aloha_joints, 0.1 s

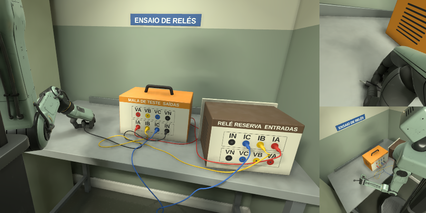R joints -18 -1 98 -35 -75 91, 577 46 849, 31 15 -94, 43 -90 0, 0, tips 24 43 127, 25 66 129, 8 53 85, -14 49 75. Torso joints 744. Base. Camera -319 -316 1271, 95 -4 -31, -3 -100 4
[-0.311, -0.015, 1.714, -0.617, -1.314, 1.597, 0.00, 0.024, 0.043, 0.127, 0.025, 0.066, 0.129, 0.008, 0.053, 0.085, -0.014, 0.049, 0.075, 0.744, 0.000, 0.000, 0.000]

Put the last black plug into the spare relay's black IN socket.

[-0.311, -0.014, 1.753, -0.612, -1.346, 1.573, 0.00, 0.025, 0.057, 0.120, 0.028, 0.052, 0.122, 0.008, 0.053, 0.082, -0.014, 0.049, 0.072, 0.744, 0.000, 0.000, 0.000]
